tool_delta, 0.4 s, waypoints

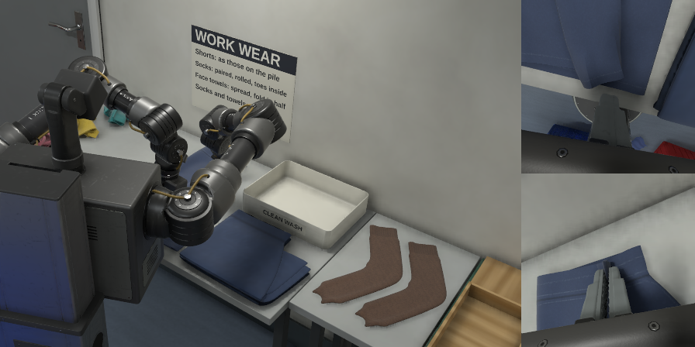R -43 1059 1744, 21 73 65, 77 29 -56, 5. L -212 997 1350, -9 100 -1, 81 7 -59, 0. Base. Camera 1847, 3 54 84, 100 -5 0

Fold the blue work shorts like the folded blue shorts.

R494506504501500501529 L500500500500501500501 B500500500
